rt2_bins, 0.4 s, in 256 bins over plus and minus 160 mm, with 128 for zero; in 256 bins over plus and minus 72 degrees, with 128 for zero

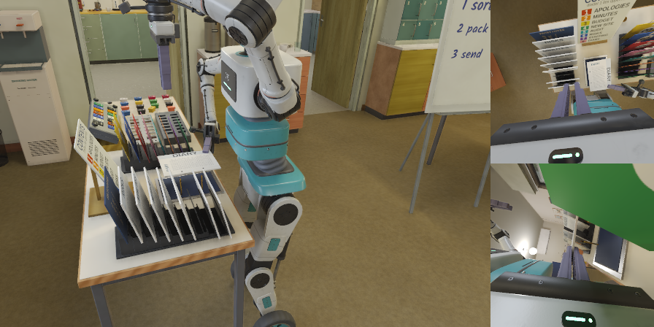R 214 -99 910, 30 95 1, 5 -1 -100, 4. L 361 146 1267, 0 0 -100, 6 -100 0, 14. Base. Camera 425 1107 1540, -26 -83 -49, -96 29 3

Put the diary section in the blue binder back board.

0 130 125 113 129 131 125 255 128 128 128 128 128 128 228 128 128 128
